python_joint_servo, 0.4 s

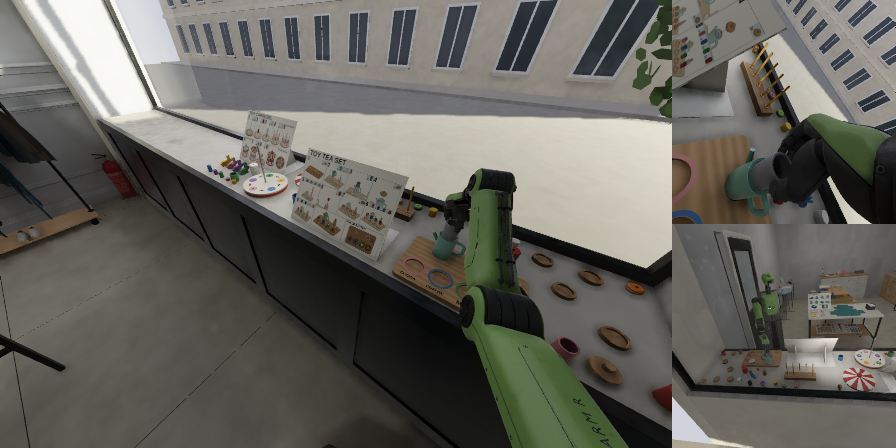R joints 64 -3 52 -77 -22, 763 -134 159, 7 -20 -98, 94 33 0, 37, tips 15 20 124, 23 72 126, 7 71 125, -10 43 56. Torso joints 749. Base. Camera 130 29 599, 73 26 -63, 34 -94 0
arm.servo_j([1.116, -0.048, 0.910, -1.348, -0.376])
arm.gripper.move(0.037)
arm.move_thumb(0.015, 0.020, 0.124)
arm.move_index(0.023, 0.072, 0.126)
arm.move_middle(0.007, 0.071, 0.125)
arm.move_ring(-0.010, 0.043, 0.056)
torso.move(0.749)
base.move(0.000, 0.000, 0.000)

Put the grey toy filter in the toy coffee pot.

arm.servo_j([1.068, -0.048, 0.888, -1.277, -0.378])
arm.gripper.move(0.022)
arm.move_thumb(0.016, 0.032, 0.122)
arm.move_index(0.022, 0.063, 0.124)
arm.move_middle(0.007, 0.066, 0.124)
